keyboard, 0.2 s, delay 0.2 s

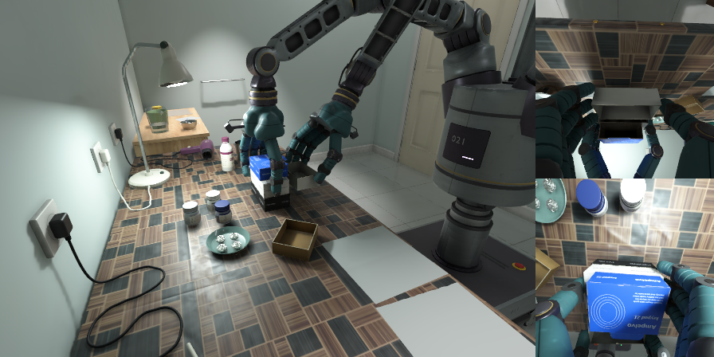R -25 365 808, -3 100 -1, -40 0 92, 145, tips 0 -91 231, 37 78 235, 0 82 234, -37 79 234. L 123 357 856, -50 84 -20, 36 -1 -93, 136, tips 0 87 231, 37 -73 235, 0 -78 234, -37 -74 234. Camera 453, -2 42 91, 100 4 0

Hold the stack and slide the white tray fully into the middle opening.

R> x15 L> a4 f10 k3 e1 j7 x15
